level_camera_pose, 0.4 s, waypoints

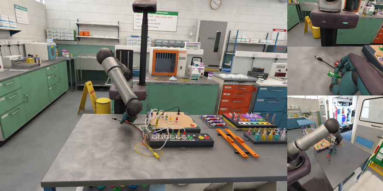R -106 482 965, -49 85 20, 32 -3 95, 0, tips 18 35 106, 19 55 108, 7 45 63, -10 43 56, -22 42 51. Base. Camera 506, 1 30 95, 100 -5 0
R473621491451585520532497595000t500500500i500500500m500500500r500500500l500500500 B500500500

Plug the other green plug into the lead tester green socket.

R490606483463584539569497572000t501509496i502491495m500500499l501500500
